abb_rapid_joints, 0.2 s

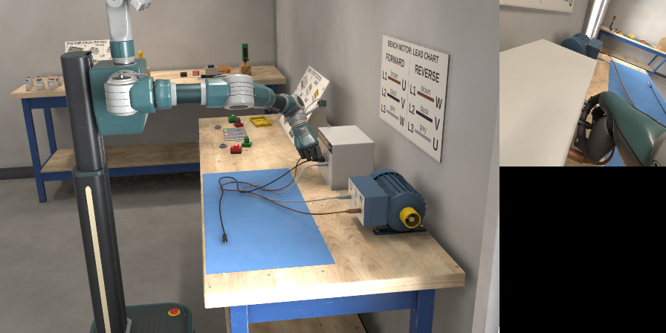R joints 90 0 -115 54 -110 93 -25, 681 -31 884, 33 -2 -94, -3 -100 1, 2, tips 18 34 106, 21 57 109, 6 45 63, -10 43 56, -22 42 51. Torso joints 681. Base. Camera 299 -1788 1502, 8 94 -33, 99 -9 -4
MoveAbsJ [89.5,-0.2,-114.9,53.9,-110.4,93.1,-24.6], vmax, fine, tool0;
g_MoveTo 1.8;
Set_thumb [18.1,34.4,106.1];
Set_index [20.7,57.3,108.8];
Set_middle [6.3,45.1,62.5];
Set_ring [-10.1,42.8,55.7];
Set_little [-21.8,42.3,50.6];
Set_torso [681.0];
Set_base [0.0,0.0,0.0];

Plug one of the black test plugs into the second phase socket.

MoveAbsJ [89.4,-0.4,-114.9,53.5,-110.4,93.0,-24.8], vmax, fine, tool0;
g_MoveTo 3.4;
Set_thumb [17.6,32.7,106.1];
Set_index [19.4,58.7,108.0];
Set_middle [6.3,45.2,62.5];
Set_ring [-10.2,43.0,55.3];
Set_little [-21.1,41.5,51.4];
Set_base [-0.2,0.0,0.0];
